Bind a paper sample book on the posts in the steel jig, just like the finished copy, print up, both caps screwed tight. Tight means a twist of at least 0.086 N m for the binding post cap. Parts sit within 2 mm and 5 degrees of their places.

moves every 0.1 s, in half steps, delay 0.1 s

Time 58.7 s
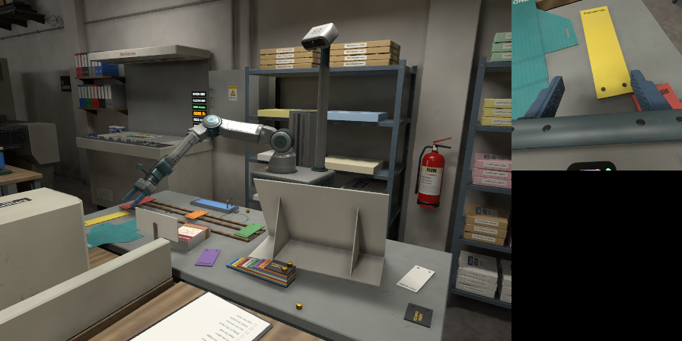C513 R357624605443561445431500573081e444541690

R476518505502488499500
R490512503502494499500
hold
hold
hold
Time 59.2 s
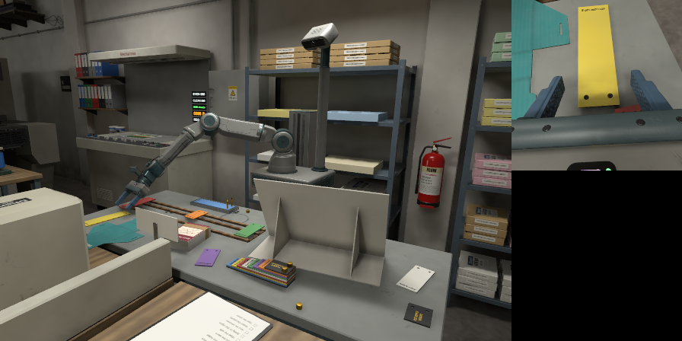C513 R351627606449562440424500565081e443539677

hold
R497510497500500500496
R493518492500500500490
R490528488
R490528488
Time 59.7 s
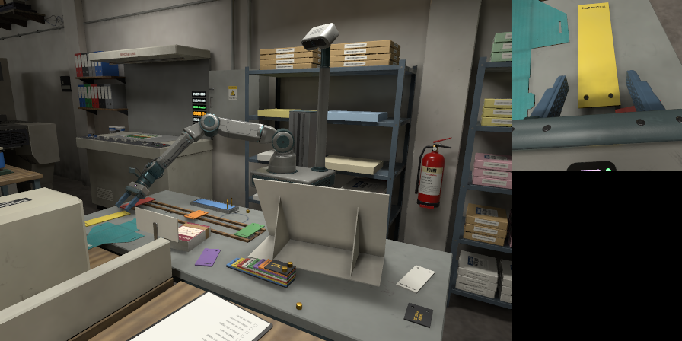C513 R351629605449562440424500565071e443541676

R494524493
R497512497
R498504501
R500502500498500501497
hold
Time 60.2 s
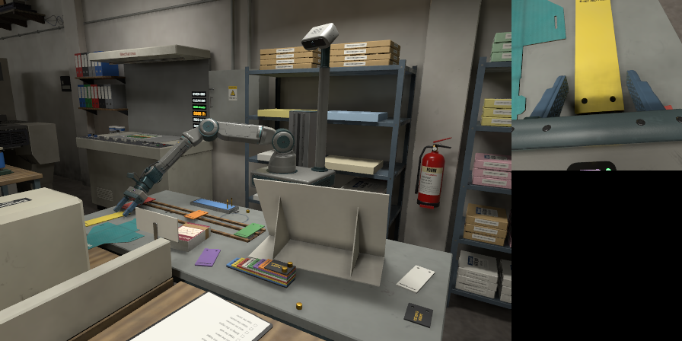C513 R349633604449562440424500565071e442546673

R501500502500500500476
hold
hold
hold
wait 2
R506486498500504500500
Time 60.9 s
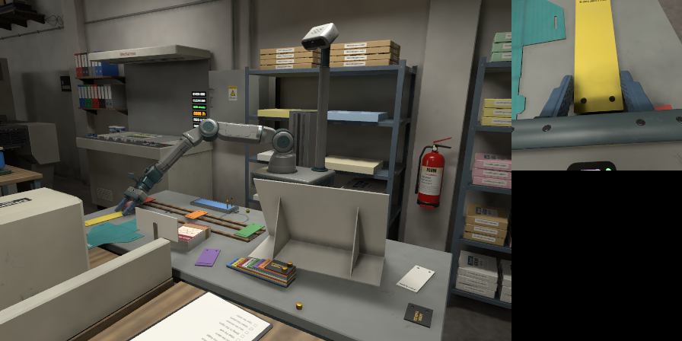C513 R349633604449561440424500565056e442546674

R514474498500508500500
R535462498499518498500
R556460498501528498500e509496602
R577460499500538500500e511516609
R591462497499546502500e508528579
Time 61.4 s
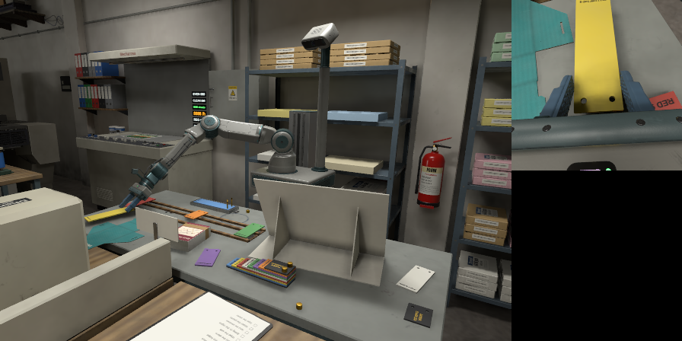C513 R356627604443562447432500574056e443543686

R602468491499552502500e506508534
R606476492500554500500e500494492
R608480493500554500500e494490466
R610484497500556500500e491496448
R612486497500556500500e489500434
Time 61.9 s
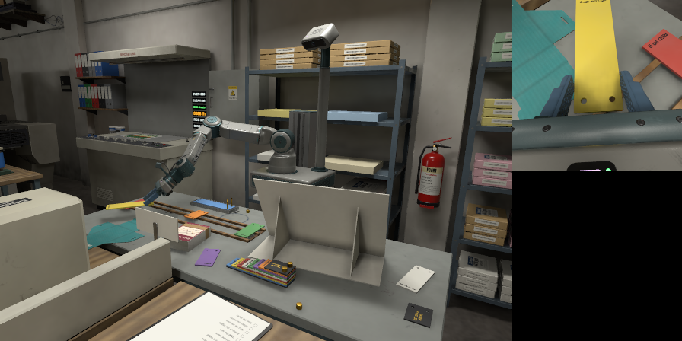C513 R381619603425562477471501596056e444544694

R613488496500556500500e490506422
R615488496502556499500e492506409
R616488498502556499500e499488396
R617488495502556499500e510464378
R617486495502556499500e521448377
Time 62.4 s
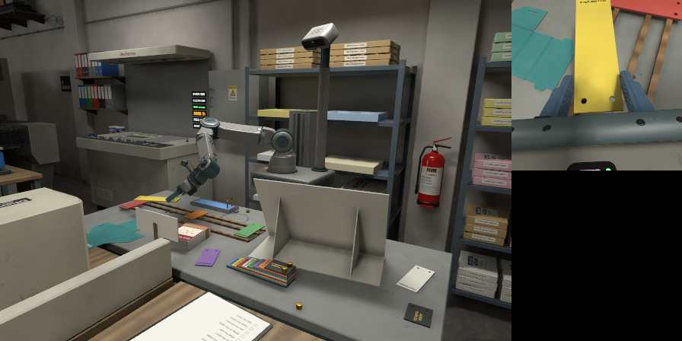C513 R410615603423562514519501598056e443544675

R619488494501556498500e531446378
R619490494501558498500e541446382
R617496495502556499500e545456389
R611502495500552500500e550460398
R590508495500542500500e545466420
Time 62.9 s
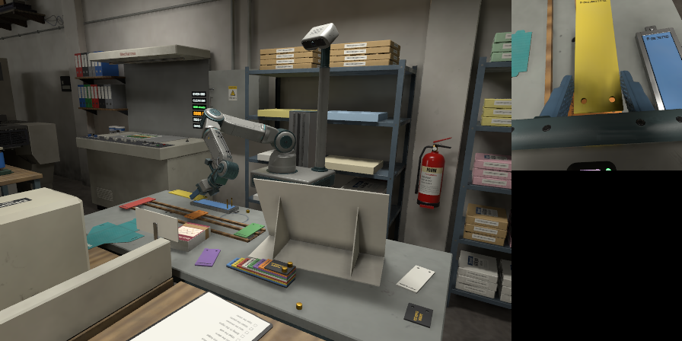C513 R440612602438562549563500578056e451531646

R562512497499530498500e537476441
R533510499499518498500e522488467
R512506499e510494485
R502502499500502500500
hold
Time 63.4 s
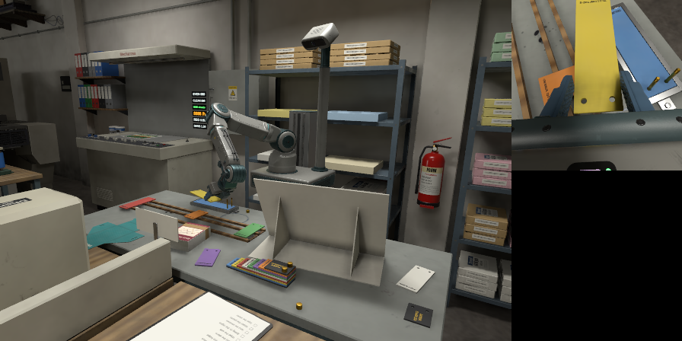C513 R454613602452562562579500562056e458525633

R500500500
R504494507500496500500e506484500
R511490518500492500500e517462501
R526488540500482500500e534432503
R542492565500472500500e536426510
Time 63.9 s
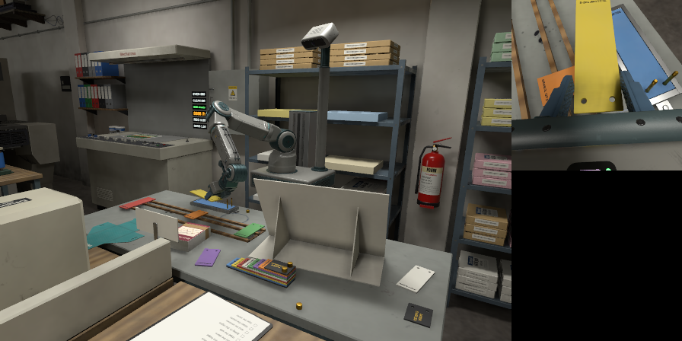C513 R455613604450562560577500564056e460522633

R550504579500464500500e522446519
R550520579500464500500e506478515
R539528562502472499500e499500502
R526524540502484499500e496510495
R514516519502492499500
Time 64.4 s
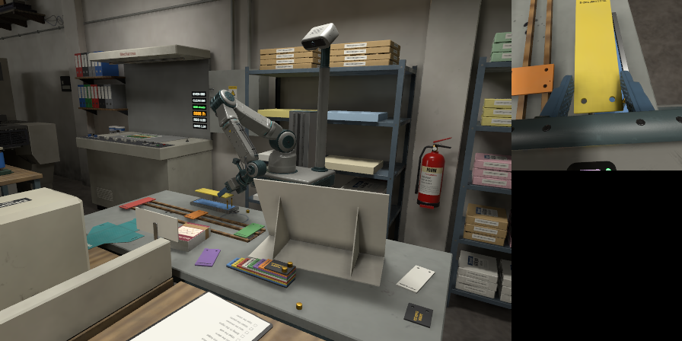C513 R466615621435562544556500583056e465511636

hold
hold
hold
R498502501
R496504501
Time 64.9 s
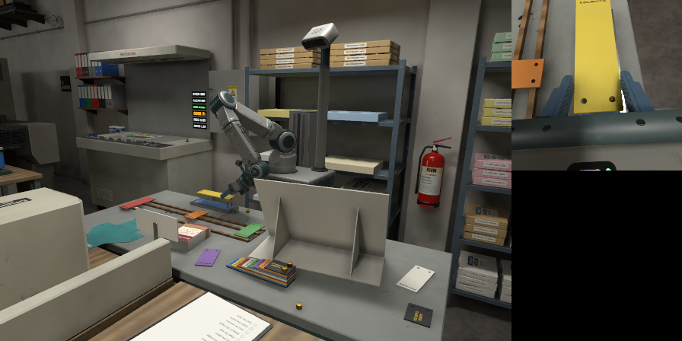C513 R468617624433562542553500585056e464513635

R497510503
R499516502
R500528500
R499536498
R500540500
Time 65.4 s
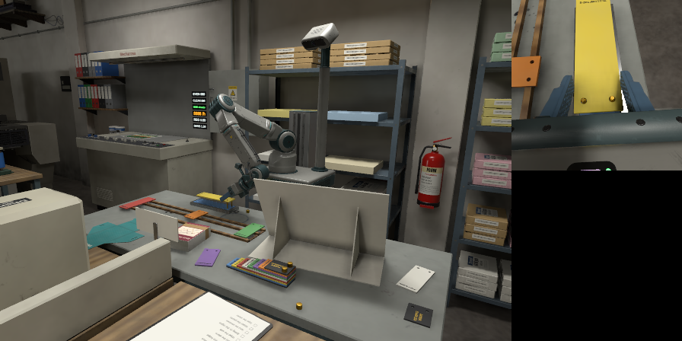C513 R467622624433561542553500585056e463516633

R500536500e486536489
R500526500498500501500
R500516500498500501511
R500508500
hold
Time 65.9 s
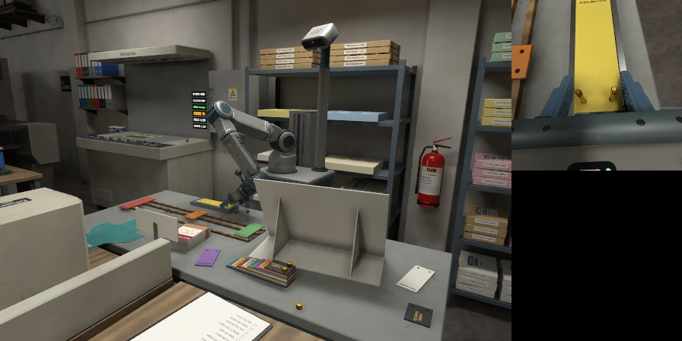C513 R467629624433561542553500585056e461523630

hold
hold
hold
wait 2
R500482500
R496460501500498500500
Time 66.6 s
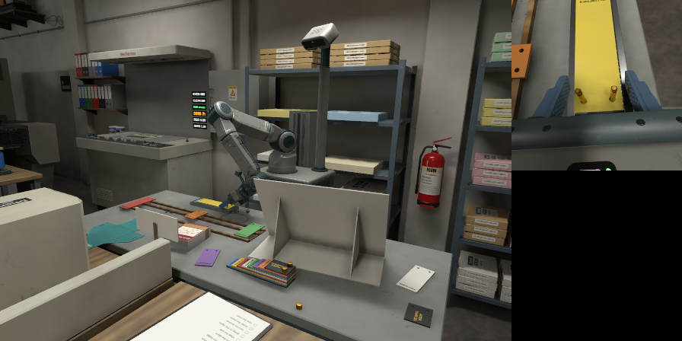C513 R467629624433562542553500585067e461524630

R481436506500492500500
R460422514502484499500e515416566
R430426523502470501500e514412590
R405440530501458502504e515416608
R387456535501452502500e518426618
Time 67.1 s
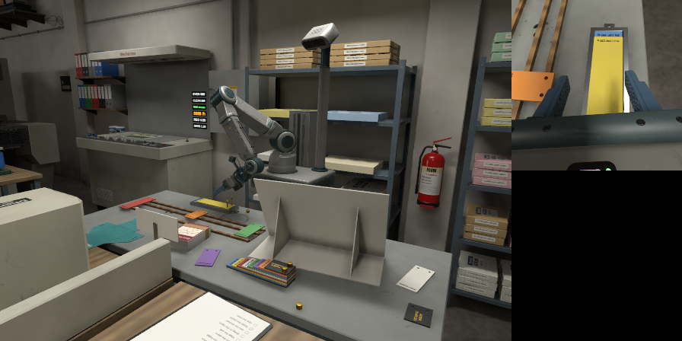C513 R456613627427561531539500592067e464507643

R381468537501450504505e518438620
R379478535501446504500e520454619
R381484535501446502504e520466619
R381490535499446502500e516482618
R385500535499446502500e505504624
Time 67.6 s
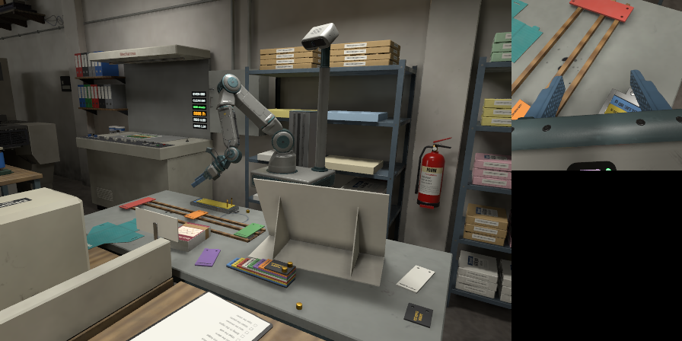C513 R426606635420560496495500600080e469492673

R411508530501456502500e488544651
R438510522500470500500e479582679
R453506516498478501500e487606679
R452504514499478502500e499608654
R450506515499478502500e509600624
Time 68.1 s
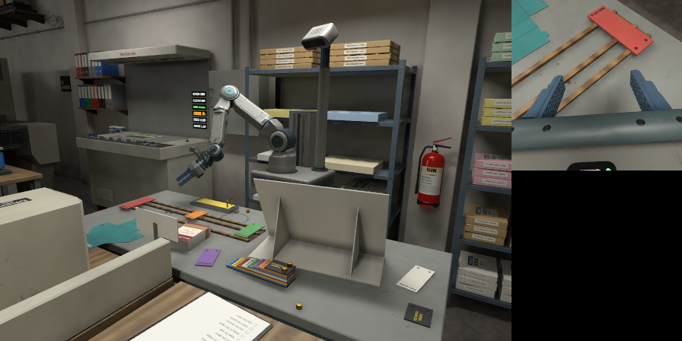C513 R407607641424559472465499594080e466504711

R429514521496468501500e516606614
R405526530496456501500e515608596
R390536538497450503500e503598562
R392544536498448501500e485576521
R401550533498452501500
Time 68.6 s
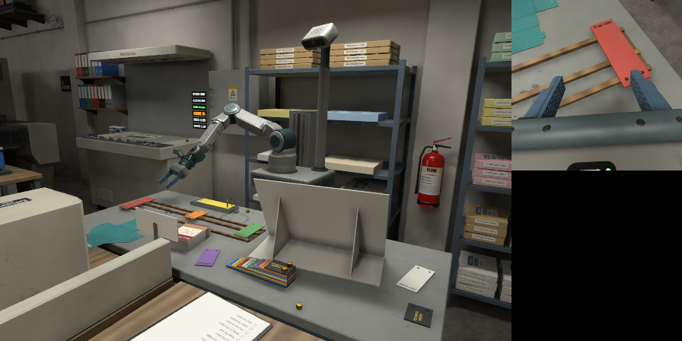C513 R385613648437557447435500576080e468529736

R410550528496458501500e450544456
R437548520499468502500e452530449
R462536511498480501500e465522460
R483518505e484512480
R495508504500498500500e493504492
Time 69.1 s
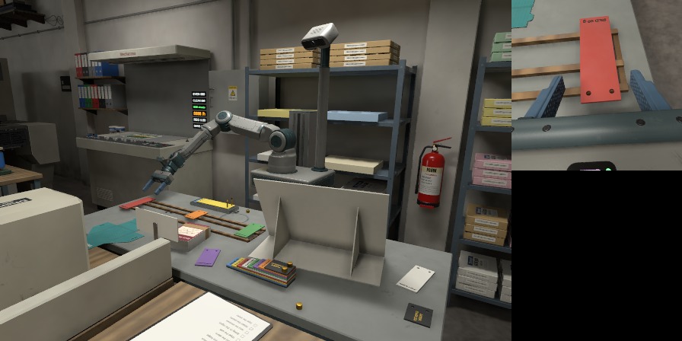C513 R368624653455556430416500554080e459539728

hold
hold
R498508492500500500497
R494516487500500500491
R491526482e483514478
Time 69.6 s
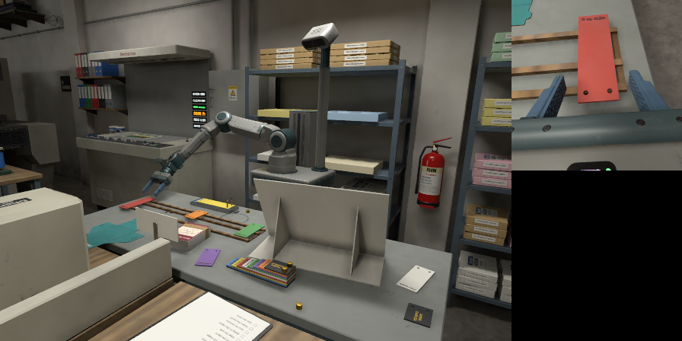C513 R368625652455556430416500554071e458540726

R489528482e482512474
R492522488e486510479
R496514495e493506490
hold
R501502498500498500497
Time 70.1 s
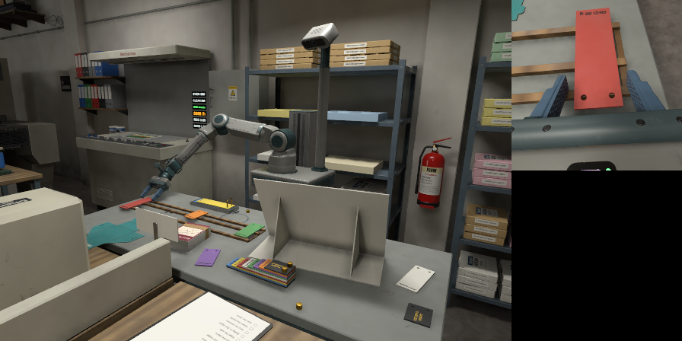C513 R366630650455556430416500554071e454543721

R499500498500498500497
R500500500500500500476
hold
hold
hold
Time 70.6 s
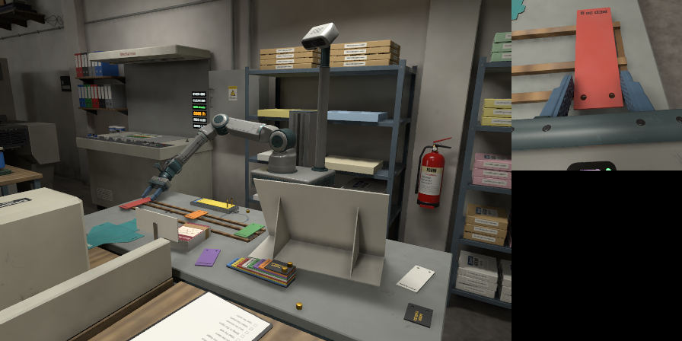C513 R366631650456556430416500554056e454543721

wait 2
R505486496500502500500
R515472494500506500500
R538458489500518500500
R561458482500528500500
R586466475500538500500e570578611
R598476472500542500500e572632606
